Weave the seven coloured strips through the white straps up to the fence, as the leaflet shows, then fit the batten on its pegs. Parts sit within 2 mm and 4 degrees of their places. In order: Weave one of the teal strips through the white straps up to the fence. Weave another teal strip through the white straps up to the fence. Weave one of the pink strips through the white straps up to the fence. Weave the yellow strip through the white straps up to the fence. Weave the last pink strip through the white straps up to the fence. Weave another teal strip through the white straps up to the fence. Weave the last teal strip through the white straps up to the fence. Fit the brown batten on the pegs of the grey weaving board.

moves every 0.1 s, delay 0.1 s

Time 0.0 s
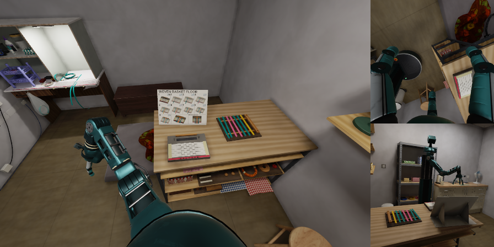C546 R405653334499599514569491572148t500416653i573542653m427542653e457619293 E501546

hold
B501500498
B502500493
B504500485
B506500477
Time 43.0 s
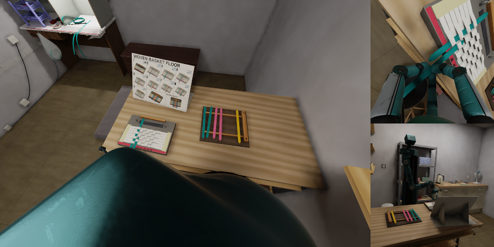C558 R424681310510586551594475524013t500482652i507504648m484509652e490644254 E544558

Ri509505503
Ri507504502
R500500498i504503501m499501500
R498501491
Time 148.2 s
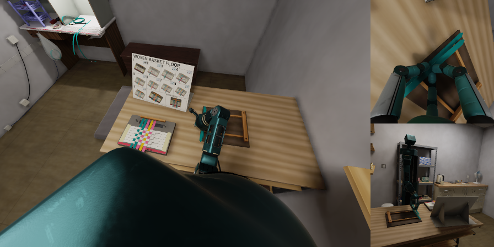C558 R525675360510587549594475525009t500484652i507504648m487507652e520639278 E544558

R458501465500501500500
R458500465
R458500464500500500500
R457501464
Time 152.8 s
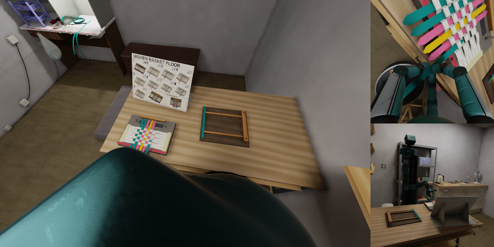C558 R443681305511585551594474522011t500483652i507504648m486508653e505647245 E544558

Rt500498499i503502500m498501499
Rt500497500m498501500
Rt500496500i503502500m497502500
Rt500497501i506503502m496502500
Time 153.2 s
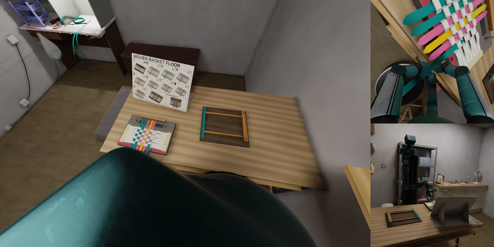C558 R443681305511585551594474522016t500480651i510506648m484509652e505647245 E544558

Ri507504503m497502500
Ri506504503
R499500495i504503502
R497501487
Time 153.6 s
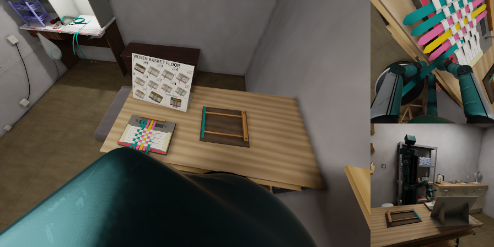C558 R443681305511585551594474522026t500478652i517510651m481511652e505647245 E544558

R495502477i502501501
R492502467
R491502462500499500500t500501500i499499500m501499500
R491502462t500505499i494497498m506497498
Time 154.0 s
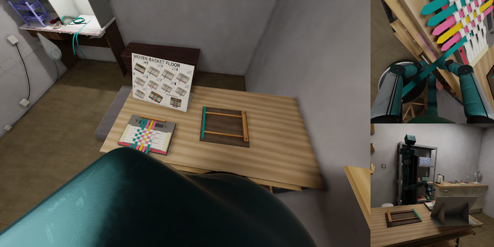C558 R441681294511585551594474522028t500478652i519511652m481511652e508647244 E544558

R493503469499499500500t500501500i499500500m501500500
R496502478t500503499i496498499m504498499
R498501487t500500501i501501501m499501501
R499500494t500502499i498499499m502499499
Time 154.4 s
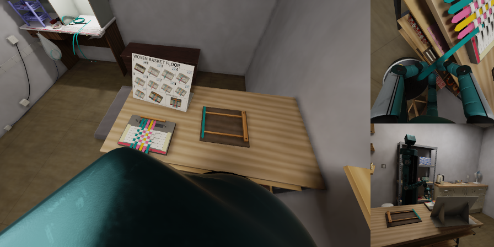C558 R438682282511585551594474524020t500481652i516509651m484509651e510647243 E544558

R499500498t500499501i502501501m499501501
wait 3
R500500500
hold
hold
R500502499
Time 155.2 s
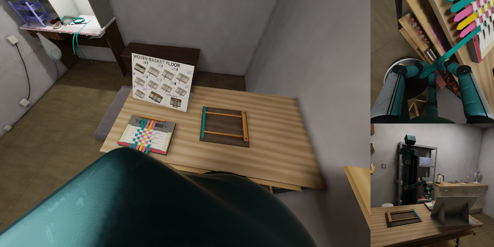C558 R438682281511586551594474524023t500480653i517510652m483510652e510647243 E544558

R500503498t500504500i498499500m502499500
R500503499t500505500i496498500m504498500
hold
Rt500503499i497498499m503498499
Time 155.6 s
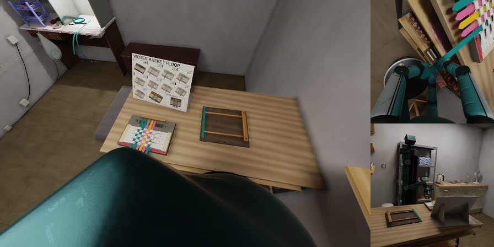C558 R438683281511586551594474524017t500484653i515509652m485509653e510647243 E544558

hold
Rt500504498i498499499m504498498
R500499500
R500495501t500503499
R501492505
R503494512
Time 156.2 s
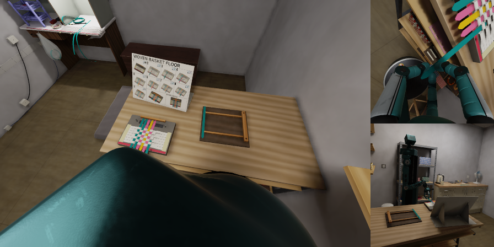C558 R438682281511586551594474524014t500485653i512507651m486508652e510647243 E544558

R505497519
R505499523
R505500524
R505500523
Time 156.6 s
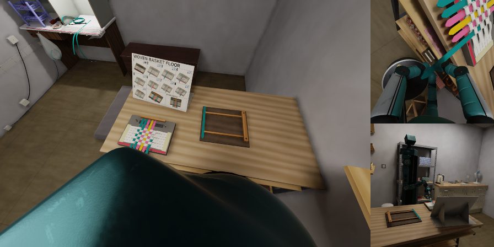C558 R439681288511586550594474524014t500485653i512507651m486508652e509647243 E544558

R505500523
R505500523
R505500523
R505500521
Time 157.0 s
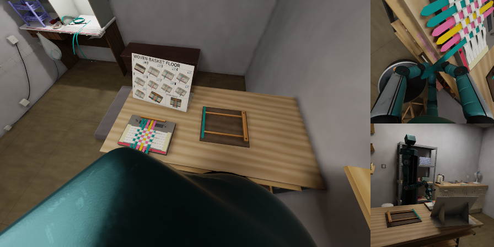C558 R441681298511586550594474524014t500485653i512507651m486508652e507647244 E544558

R505499518
R503499511
hold
hold
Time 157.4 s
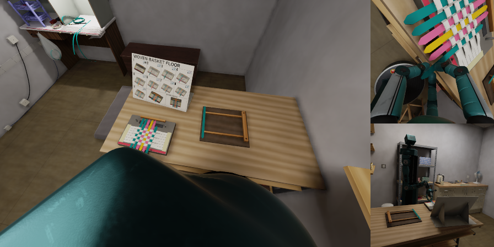C558 R443681305511586550594474524014t500485653i512507651m486508652e505647245 E544558

hold
Rt500501499m502499499
Rt500501500m501500500
Rt500499500i501501500m499501500
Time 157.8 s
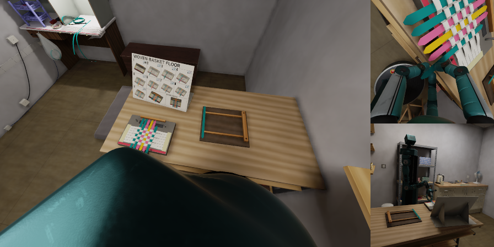C558 R443681305511586551594474524014t500484653i512507651m486508652e505647246 E544558

Rt500498500i502501500m498501500
Rt500497500i503502500m498501500
Rt500497500i503502500m498501500
Rt500495500i505503501m496502500
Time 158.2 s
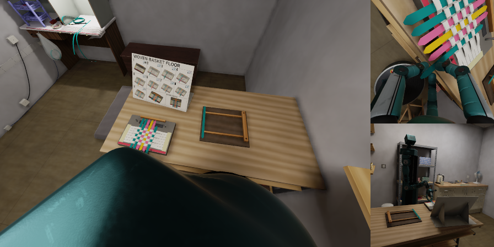C558 R443681305511586551594474524019t500482653i514508651m483510653e505647246 E544558

hold
Ri503502501m498501500
hold
R498500495
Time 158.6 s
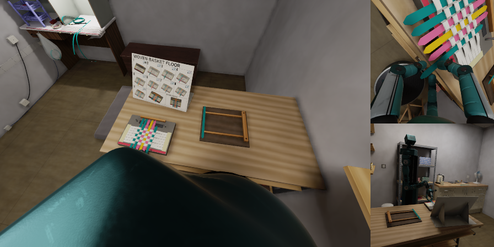C558 R443681305511586551594474524028t500477653i518511652m480511653e505647246 E544558

R496500485500499500500i501501500
R494500475t500501500
R493500467
R494503470t500506500i496498500m505497500
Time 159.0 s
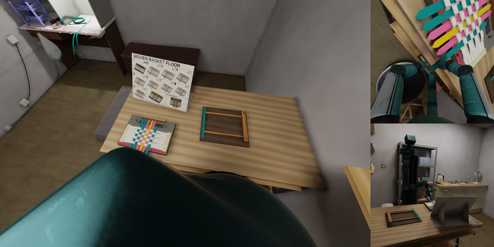C558 R441681298510586551593474525028t500478653i519511652m480511653e507647244 E544558

R497510483
R500512499t500506500i496498500m505497500
R502508510t500505500i496497500m505497500
R503503515i496498500
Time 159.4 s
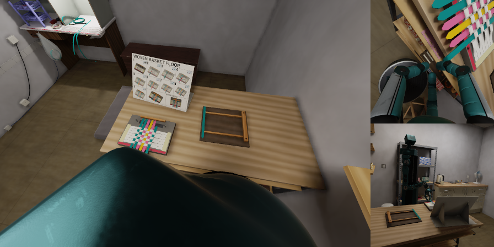C558 R440684293511585551593474524017t500484653i516509652m485508653e509647243 E544558

R503500515t500502499i498499499m503499499
R503499514i498499500
R503500512i498499500m501500500
R503500511
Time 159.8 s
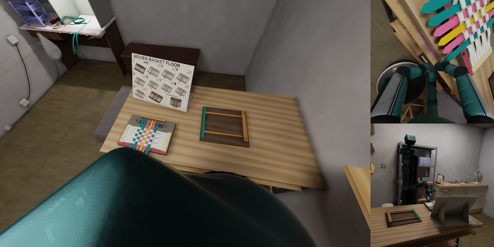C558 R441684299510586551593474525010t500487652i512507652m489506652e508647244 E544558

R502500510
R501500507
hold
hold
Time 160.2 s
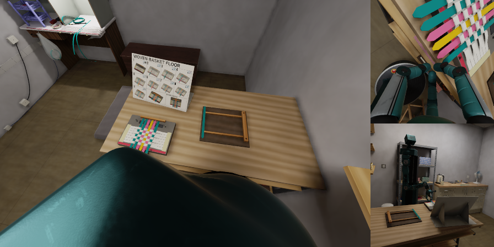C558 R442684302510586551593474525008t500487652i510506652m489506653e507647244 E544558

hold
R501489496i502501501
R504480495t500499501i503502501m499501500
R519482507
R535490521t500498500m498501500
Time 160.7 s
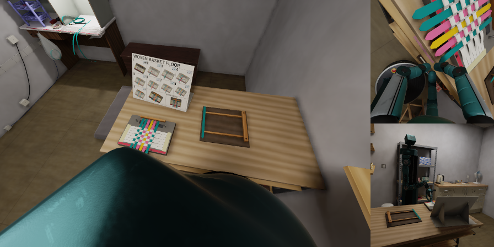C558 R443680301510586551593474525010t500487652i512507653m489507653e507647244 E544558

R545495530500499500500
R547497532t500498500i501501500m498501500
R546497533500499499500t500498500
R545497532500499499500t500498500i502501500m498501500
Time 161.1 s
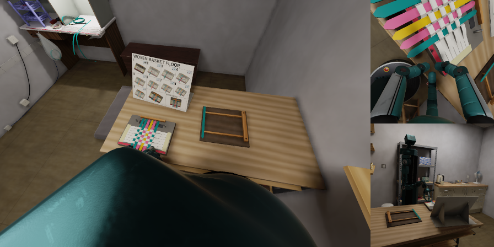C558 R459677312509586551593475526014t500485652i513508653m487508653e511647241 E544558

R545497532500499500500t500498500
R546497532500499500500t500498500i502501500m498501500
R547497533500499499500
R547497533499499499500t500498500i502501500m498501500
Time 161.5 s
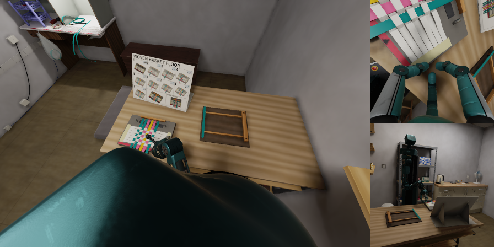C558 R479676326508586550593475528018t500482652i515509653m485509653e509647244 E544558

R546497533
R546497532500499499500
R546497532
R546497532500499499500
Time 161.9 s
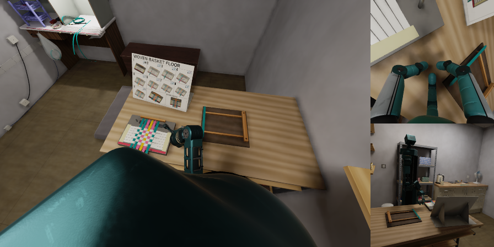C558 R498675339507586550592475530022t500481652i517510653m483510653e510646255 E544558

R546497532
R546497532500499500500
R543498531
R539500529
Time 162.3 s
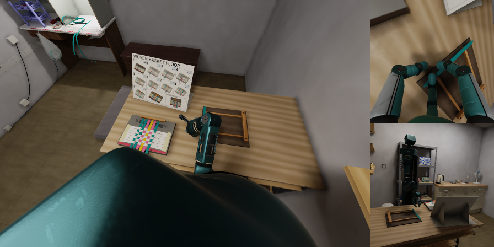C558 R517674353506586550592475532022t500480653i517510653m483510653e516642270 E544558

R526505523499500499500
R512508517
R503507509
R501503504
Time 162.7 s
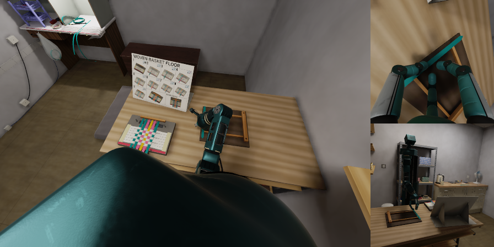C558 R529676363506587549591475532022t500480652i517510653m483510653e521637280 E544558

R500501501
hold
hold
hold
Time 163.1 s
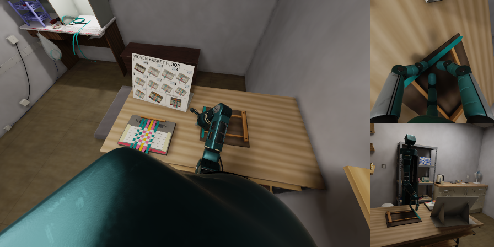C558 R529676365507587549591475532022t500480652i517510653m483510653e522637281 E544558

hold
R500505507501499500500
R501509514
R502511515
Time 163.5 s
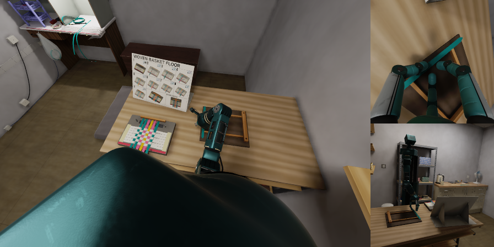C558 R529678367506586550591475533022t500480652i517510653m483510653e522637282 E544558

R501511512
R501510508
R500508505
R500505503
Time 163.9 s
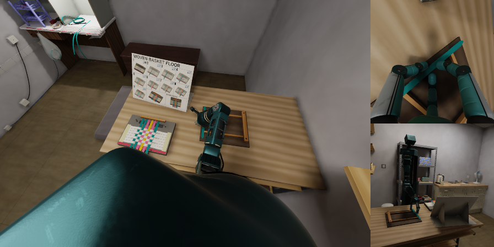C558 R529682371506586550591475533022t500480652i517510653m483510653e523634285 E544558

R500501501
hold
Rt500503500i497498500m503498500
Rt500502499i497498499m503499499
Rt500505498i493496497m507496497
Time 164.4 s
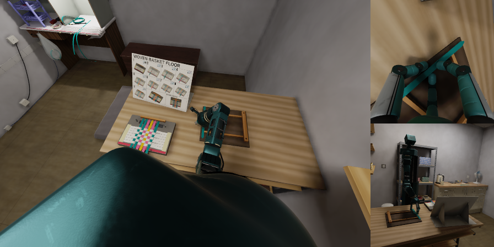C558 R529683372506586550591475533021t500481653i516509653m484509653e523634286 E544558

Rt500501500i499500500m501500500
Rt500503499i497498498m504498498
Rt500506498i494496497m507496497
hold
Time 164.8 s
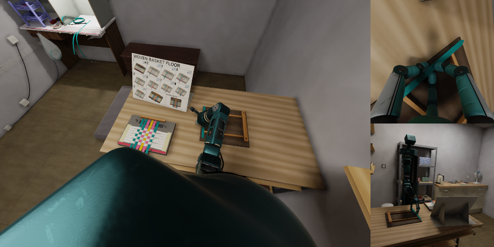C558 R529683372506586550591475533015t500483652i512507651m486508652e523634286 E544558

Rm507496497
hold
hold
hold
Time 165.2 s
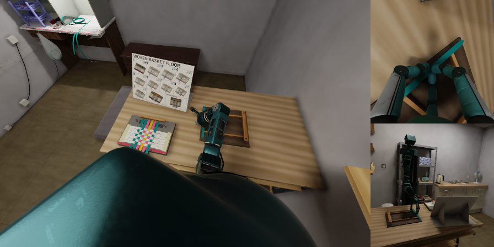C558 R529683372506586550591475533009t500484652i506504649m487507652e523634286 E544558

hold
R499488499
R496478496
R483480484
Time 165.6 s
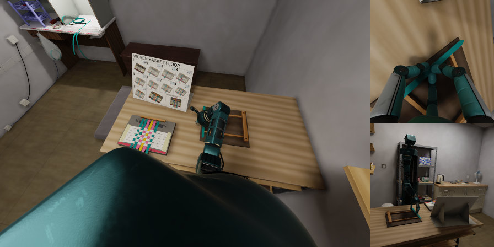C558 R529680371506586550591474533009t500484652i506503648m487507652e523634286 E544558

R470490470500501501500
R462496462
R459499460500501500500
R459501460499502500500
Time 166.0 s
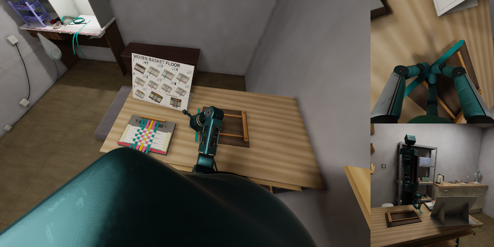C558 R517675359506586550591475532009t500484652i506503648m487507652e517640276 E544558

R460501460
R461501461500501500500
R460501461500501500500
R460500460
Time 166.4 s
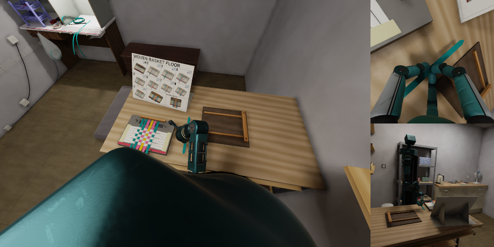C558 R500676342508586550592475529009t500484652i506503648m487507652e510645259 E544558

R460500460500501501500
R460501460500501501500
R460501461
R460500461500501501500
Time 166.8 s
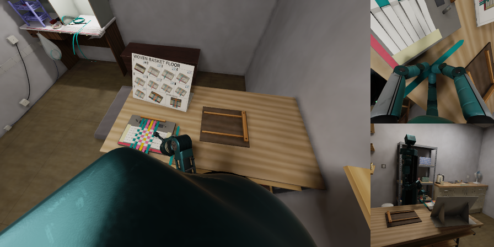C558 R483676325509586550593475528009t500484652i506503648m487507652e509647244 E544558

R460500461
R460500460500501500500
R460500460499501500500
R460501460499501501500
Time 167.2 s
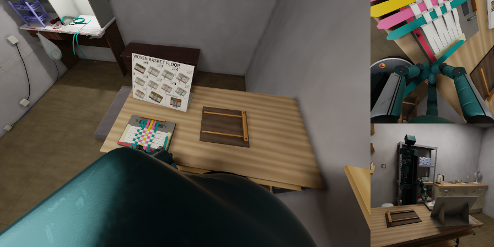C558 R466676308510586550593474526009t500484652i506503648m487507652e514646236 E544558

R460501461
R461500462500501501500
R464500465t500506497m506496497
R474503473
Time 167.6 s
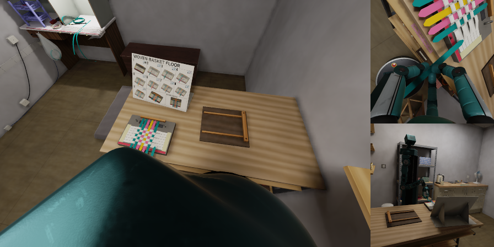C558 R450676291510586550594475524009t500484652i506503648m487507652e516647239 E544558

R484504484
R492504493499500500500
R497502497
R499501499
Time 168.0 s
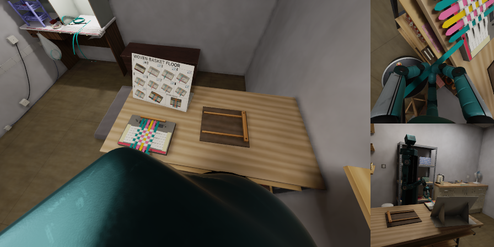C558 R444677285510587549594475524008t500484652i506503648m487508652e513647242 E544558

hold
hold
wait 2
R502502505500501500500
R503505511
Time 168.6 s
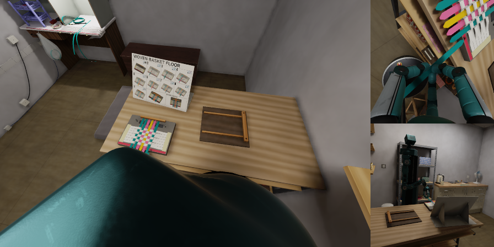C558 R444677285510587549594475525008t500484652i506503648m487508652e513647242 E544558

R503506513
R503504513
R503503514
R503502515
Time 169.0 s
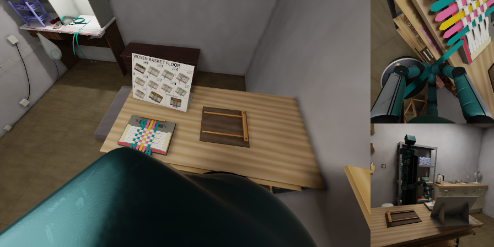C558 R445679290511587549594475524008t500484652i506503648m487508652e512647242 E544558

R504501516501500500500
R504501517
R504501517
R504501517501500500500
